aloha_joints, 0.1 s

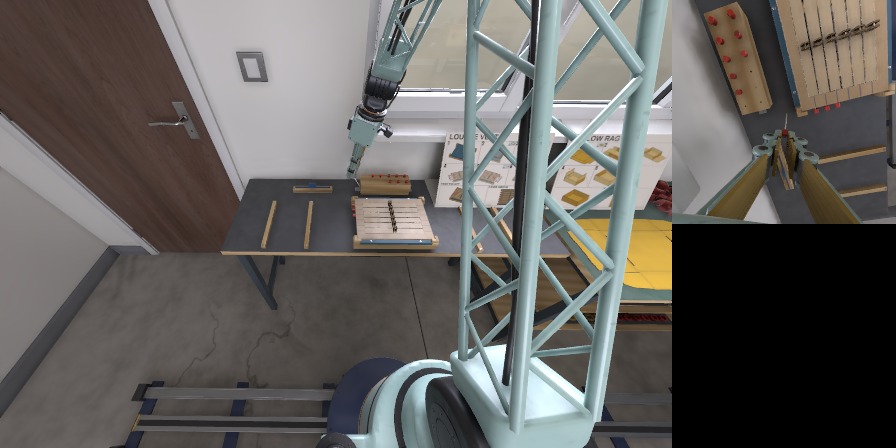R joints -6 35 106 18 34 105, 794 145 152, 8 19 -98, -92 39 0, 11. Torso joints 13. Base. Head 0 50. Camera 57 210 707, 64 0 -77, 0 -100 0
[-0.110, 0.607, 1.851, 0.317, 0.602, 1.831, 0.06, 0.013, 0.000, 0.000, 0.000, 0.000, 0.877]

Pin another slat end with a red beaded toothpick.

[-0.228, 0.626, 1.825, -0.007, 0.695, 2.118, 0.00, 0.013, 0.000, 0.000, 0.000, 0.001, 0.877]
